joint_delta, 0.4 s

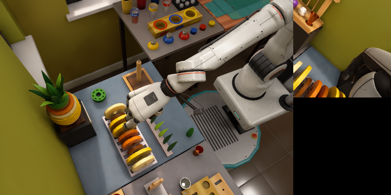R joints -3 3 115 -19 20 1, 668 21 207, 15 -13 -98, 98 11 14, 56, tips 21 13 177, 21 120 178, 8 62 105, -14 57 94, -30 56 84. Torso joints 461. Base. Camera 793 313 982, -22 -43 -88, -92 39 4

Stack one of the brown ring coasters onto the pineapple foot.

R425581474158463913501t500500500i500500500m500500499r500500499l500501499 B500500500
